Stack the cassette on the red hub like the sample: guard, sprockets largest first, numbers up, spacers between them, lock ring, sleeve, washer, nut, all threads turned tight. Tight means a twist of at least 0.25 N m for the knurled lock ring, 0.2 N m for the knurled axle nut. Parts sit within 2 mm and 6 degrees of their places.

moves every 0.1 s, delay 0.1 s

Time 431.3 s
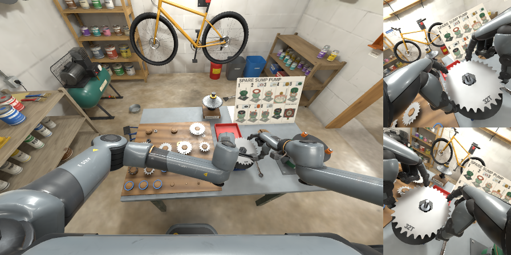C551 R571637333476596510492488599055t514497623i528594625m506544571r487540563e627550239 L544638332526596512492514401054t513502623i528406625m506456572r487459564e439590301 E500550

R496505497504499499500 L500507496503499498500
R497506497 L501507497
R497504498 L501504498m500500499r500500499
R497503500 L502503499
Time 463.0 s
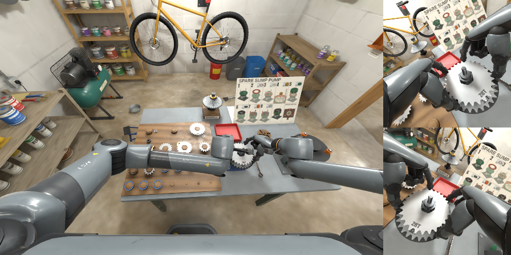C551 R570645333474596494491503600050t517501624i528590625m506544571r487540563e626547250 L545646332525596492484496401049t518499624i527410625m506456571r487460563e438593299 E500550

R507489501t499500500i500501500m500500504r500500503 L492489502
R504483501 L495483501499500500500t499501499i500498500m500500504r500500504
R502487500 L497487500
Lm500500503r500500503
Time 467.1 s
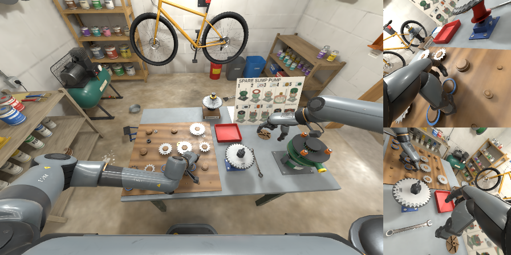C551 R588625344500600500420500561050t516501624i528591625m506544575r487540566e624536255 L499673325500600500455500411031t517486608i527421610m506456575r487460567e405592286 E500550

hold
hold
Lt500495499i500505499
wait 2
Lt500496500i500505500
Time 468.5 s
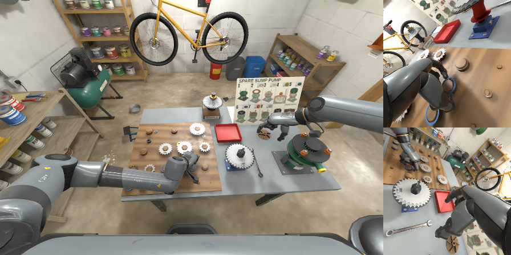C550 R588625344500600500420500561050t516501624i528591625m506544575r487540566e624536255 L500673325500600500455500411021t517481608i526430609m506456572r487460564e405592286 E500550

Lm500500497r500500497
Lm500500497r500499498
hold
L500499501
L500495501
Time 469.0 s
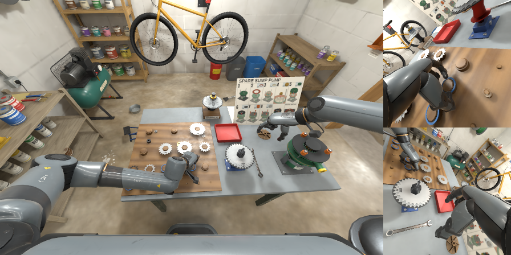C550 R588625344500600500420500561050t516501624i528591625m506544575r487540566e624536255 L500673325500600500455500411021t517480608i526430609m506456568r487459561e405592286 E500550

L501490501
L501486500e497492505
L503482500500501500500t501496499i500506499m500500499r500500499e497490507
L507476501e499489508
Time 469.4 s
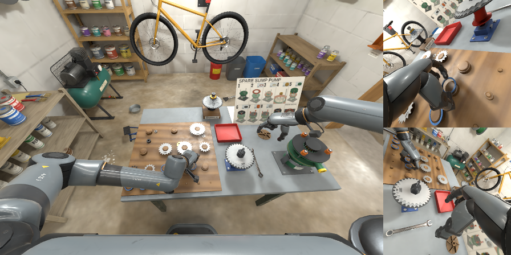C551 R588625344500600500420500561050t516501624i528591625m506544575r487540566e624536254 L500668325500600500454500411020t517480608i526429609m506456568r487459561e404589287 E500550

L515471501501503499500t501494498i499508498m500500497r500499498e504489511
L526467502502506499500
L534464502502508499500r500499498
R500500500 L536463503502508498500m500499498r500499498
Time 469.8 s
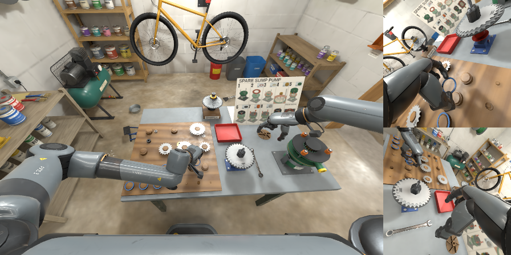C551 R588625344500600500420500561050t516501624i528591625m506544575r487540566e624536255 L508655326502600502449503414020t517480608i526430610m506456565r487458559e408585294 E500550

L538463503502508498500
L538463503503508498500e524486521
L539465504503509498500t500496500i500504499
L543468504503509498500t499502502i500500502m500501512r500503510
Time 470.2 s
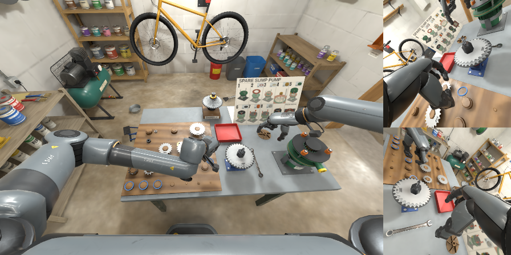C551 R588625344500600500420500561050t516501624i528591625m506544575r487540566e624536254 L525638327505600506439508421011t518474606i525437607m506455563r486457557e418579302 E500550

L537478503502507498500t500499502i500503502
L518491501t500498501i500503502
Lt500496500i500505500
Lt500495500i500505500
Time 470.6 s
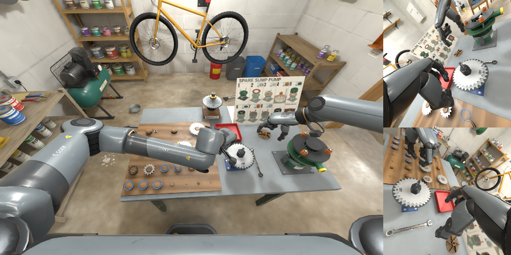C551 R587625344500600500420500561050t516501624i528591625m506544575r487540566e623536254 L537631328507599508432510427007t518472608i525441609m506456575r487460567e425577305 E500550

L499500500500500500500t500496500i500505500
L500500500t500497500i500505500
Lt500496500i500505500
Lt500496500
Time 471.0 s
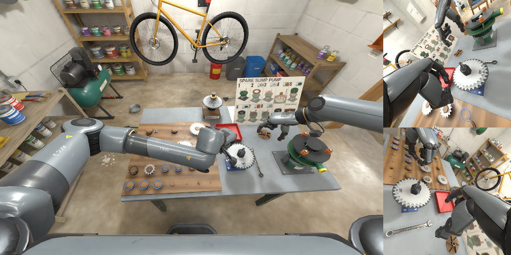C551 R588625344500600500420500561050t516501624i528591625m506544575r487540566e624536254 L537631328507599508432510427000t518468608i524447609m506456575r487460567e426577305 E500550

Lt500495500
Lt500495500
Lt500495500
Lt500495500
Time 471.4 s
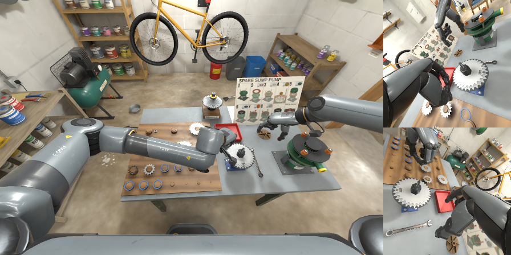C551 R588625344500600500420500561050t516501624i528591625m506544575r487540566e624536254 L537631328507599508432510427000t518462608i524449609m506456575r487460567e426577305 E500550

L499501500500501500500t500499500
L496504501500506500500t499507502i500493501
L492507502500511501500t500518501i502481501
L489510503500514502500t500521500i502475500
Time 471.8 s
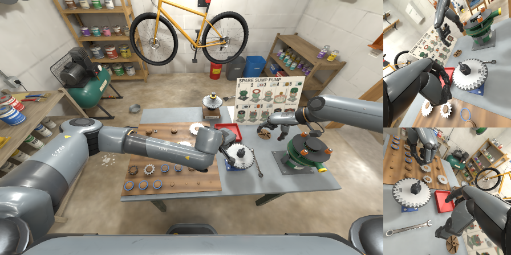C551 R587625344500600500420500561050t516501624i528591625m506544575r487540566e623536254 L536632328507599507428510431000t517464609i525445610m506456575r487460567e423576305 E500550

L487512504499517502500t500519499i502480499
L486512505499518501500i501489499
L486512505499518501500
L487512504499518502500
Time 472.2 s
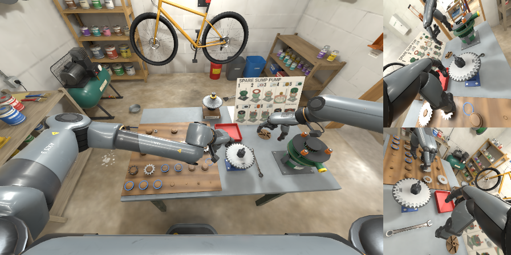C551 R587625344500600500420500561050t516501624i528591625m506544575r487540566e624536254 L530637330506600505413508452030t517485609i527422610m506456575r487460567e418570305 E500550

L488512503500518502500e500473507
L489513503500518501500
L490513503499518501500
L492513503499518502500
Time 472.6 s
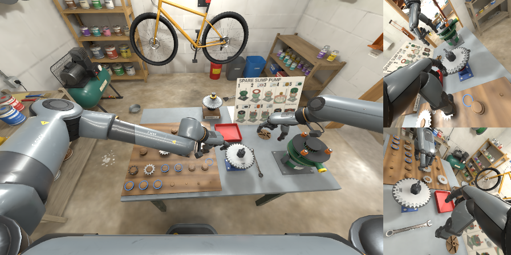C551 R588625344500600500420500561050t516501624i528591625m506544575r487540566e624536255 L525643331505600503403506478031t517486609i527421610m506456575r487460567e419558309 E500550

L495513502499517502500
Re500501500 L497512502499515502500e537463510
L498511504500511502500e524486505
L499512501500510502500e504514501
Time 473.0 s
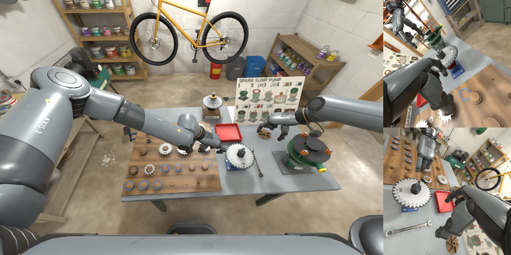C551 R587625344500600500420500561050t516501624i528591625m506544575r487540566e624536254 L523649333504600502400504501031t517486609i527421610m506456575r487460567e432545312 E500550

L499515499500514502500e493535498
L500519499499517502500e496543496
L503521500499518501500e506539496
L506523500500519501500
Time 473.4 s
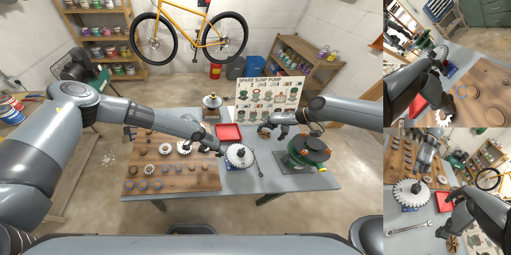C551 R588624344500600500420500561050t516501624i528591625m506544575r487540566e624536254 L523656333502600501403502522031t517486609i527421610m506456575r487460567e432561311 E500550

L508522499500518502500
L506519499500515502500
L503512499500510501500
hold
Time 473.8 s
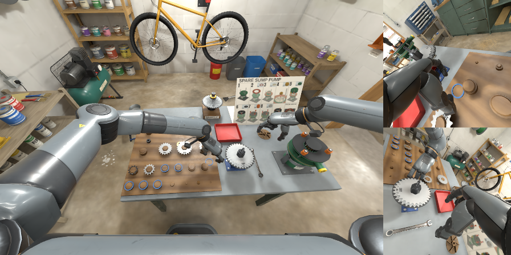C551 R587625344500600500420500561050t516501624i528591625m506544575r487540566e623536254 L525665332500600500411500546031t517486609i527421610m506456575r487460567e439572310 E500550

hold
hold
L499508500
L499516500
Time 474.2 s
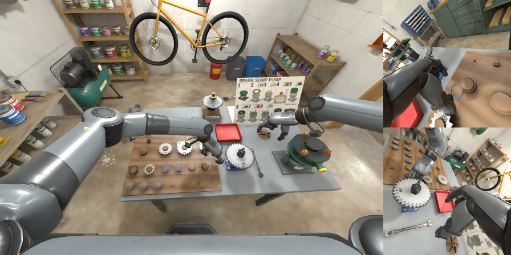C551 R588624344500600500420500561050t516501624i528591625m506544575r487540566e624536254 L526666333500600500412500547031t517486609i527421610m506456575r487460567e440573309 E500550

L498517500
L498514500
L499511499
L499509499
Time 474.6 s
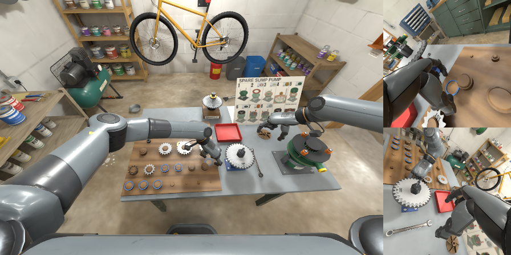C551 R587625344500600500420500561050t516501624i528591625m506544575r487540566e624536254 L525673332500600500412500547031t517486609i527421610m506456575r487460567e442578308 E500550

L500508500
L500508500
L500505500
Li500500501
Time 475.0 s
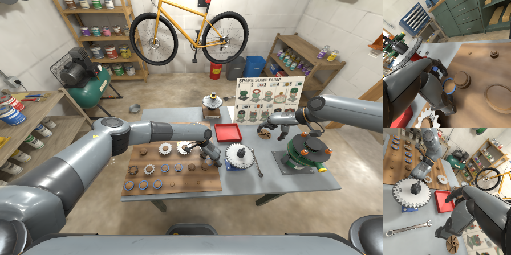C550 R588624344500600500420500561050t516501624i528591625m506544575r487540566e624536255 L525675333500600500412500547031t517486608i527421609m506456575r487460567e443579307 E500550

hold
hold
L499502500
L498501500t501500501e499497501
Li500499502e500497501
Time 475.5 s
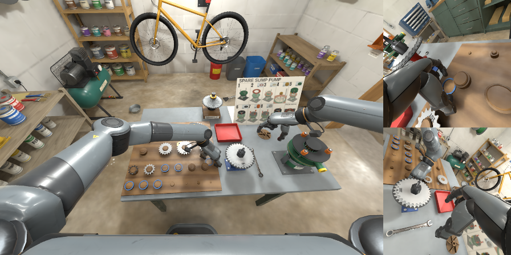C551 R587625344500600500420500561050t516501624i528591625m506544575r487540566e624536254 L525675333500600500412500547031t517486609i527422610m506456575r487460567e443579307 E500550

L499501500
hold
hold
Lt500498498i500502499
Lt500496498i500504499
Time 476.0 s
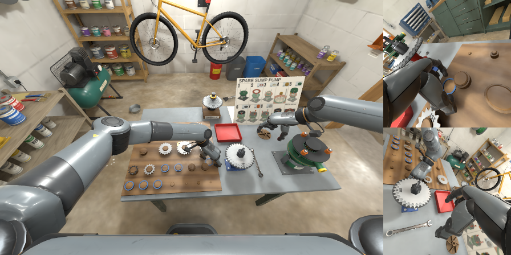C550 R588625344500600500420500561050t516501624i528591625m506544575r487540566e624536255 L525675333500600500412500547030t518486609i527422610m506456575r487460567e443579307 E500550

hold
Lt500495500i500504500
Lt499496500i499505500
Lt499496500i499505500
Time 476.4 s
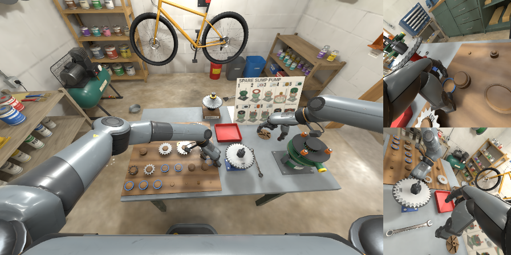C551 R587625344500600500420500561050t516501624i528591625m506544575r487540566e624536255 L525675332500600500412500547023t518481608i526427609m506456575r487460567e443579307 E500550

Lt500499500i500502500
Lt501500499i500502499m500500499r500500499
Lt501498499i500503498m500500497r500500497
hold
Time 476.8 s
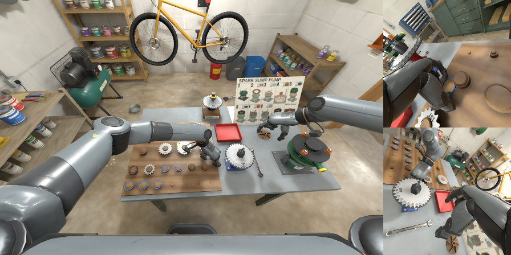C551 R587625344500600500420500561050t516501624i528591625m506544575r487540566e624536254 L525675333500600500412500547022t517481608i526428608m506456574r487460566e443579307 E500550

Lt501496499i500504499m500500497r500500497
Lt500495499m500500497r500500497
Li499506499m500500497r500500497
Lt501494499m500500497r500500497
